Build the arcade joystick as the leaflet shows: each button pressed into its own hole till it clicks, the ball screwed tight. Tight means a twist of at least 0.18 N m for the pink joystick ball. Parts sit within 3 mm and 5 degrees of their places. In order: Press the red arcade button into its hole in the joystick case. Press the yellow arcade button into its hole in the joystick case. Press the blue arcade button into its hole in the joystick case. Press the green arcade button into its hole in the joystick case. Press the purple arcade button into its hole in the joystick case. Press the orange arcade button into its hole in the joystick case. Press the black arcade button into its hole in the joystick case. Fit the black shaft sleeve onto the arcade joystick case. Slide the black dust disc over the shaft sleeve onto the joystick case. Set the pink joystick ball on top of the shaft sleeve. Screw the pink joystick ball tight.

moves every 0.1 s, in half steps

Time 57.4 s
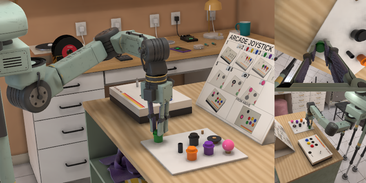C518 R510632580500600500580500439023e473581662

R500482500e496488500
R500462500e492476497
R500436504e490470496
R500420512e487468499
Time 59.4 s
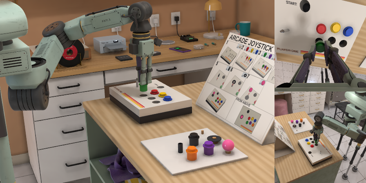C518 R501616657500600499555499416023e420578690

R499522509e489500502
Re499502502
hold
hold
R499504502
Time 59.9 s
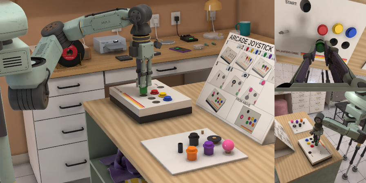C518 R501617658500600499555500416023e419578690

R497510501
R497516501
R500520500
R500526500
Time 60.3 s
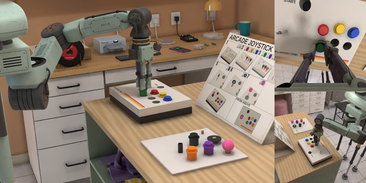C518 R500620658500600500555500416023e419580691

R500530500
R500528500
R500524500
R500520500e497502501
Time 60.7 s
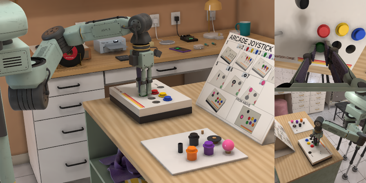C518 R500626658500600499555500416023e418583692

R500518500e497502501
R500518500500500500500
R500516500
R500506500
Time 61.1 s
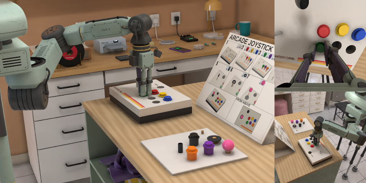C518 R500626658500600500555500416023e418582691

R500494500
R500492500
hold
hold
R500492500500500500510
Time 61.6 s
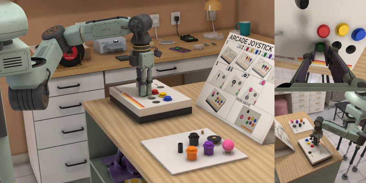C518 R501626658500600500555500416023e418582691

R500492500500500500509
hold
hold
R499492497
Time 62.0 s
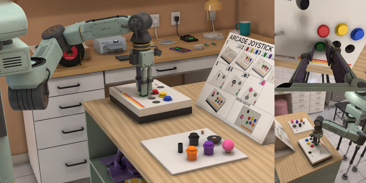C518 R501625658500600500555500416032e419582691

R503476492
R512470470500504500500e524478489
R529478435500506500500e548476483
R541490405500508500503e572478477
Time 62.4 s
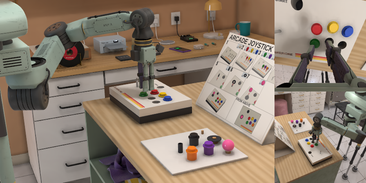C518 R503620651500600500553500415032e424578689

R545498396500508500500e580480470
R545500396500508500500e583482465
R545500396498508499500e582484460
R546500394498510499500e584486454
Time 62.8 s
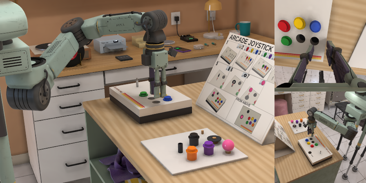C518 R512619632500600501548501412035e441574682

R547500392498510499500e585488447
R546500394498508499503e584490442
R546500394498508499500e580494437
R547500392501510498504e580494430
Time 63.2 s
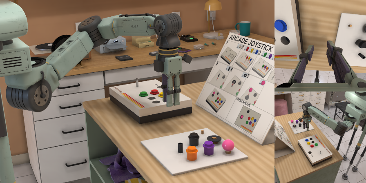C518 R521619610499600500543500409037e459572670

R547500392501510498500e576496425
R546500394498508499500e569496421
R546500394498508499500e564502417
R546500394499510497500e561504411
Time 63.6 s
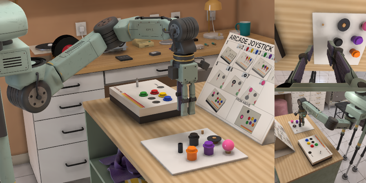C518 R533619584499600500536500407039e475571652

R546502394499510497500e556508408
R545508398498508499503e550510406
R543518402498506499500e544514407
R534526420
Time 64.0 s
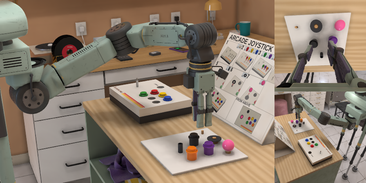C518 R542621563499600500530500405042e486573632

R525528442499502497500
R518522468
R507512488
hold
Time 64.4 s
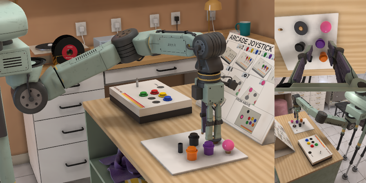C518 R546625554500600500529500404042e490576624

hold
R502500501500500500500
hold
hold
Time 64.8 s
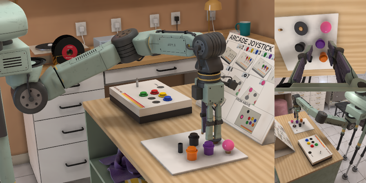C518 R546625554500600500529500404042e490576624

R499514502500500500496
R500528500500500500492
R500536500
R500532500
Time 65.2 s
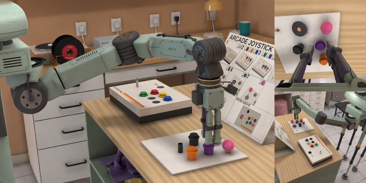C518 R546630554500600500529500404034e490579625

R499518502
hold
R500500500
R501500498500500500466e497490498
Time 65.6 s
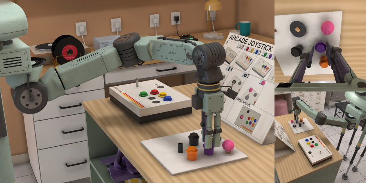C518 R546632555500600500529500404034e491580626

Re497490498
hold
hold
hold
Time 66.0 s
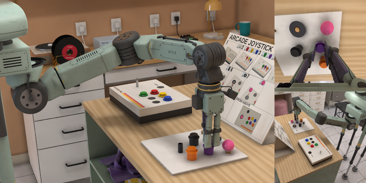C518 R546632554500600500529500404024e490579625

hold
hold
hold
hold
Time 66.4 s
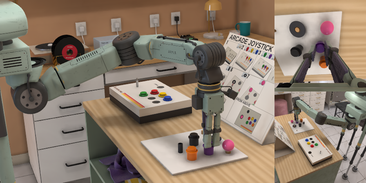C518 R546632554500600500529500404023e490579625

hold
R500484500
R499462502
R498434503
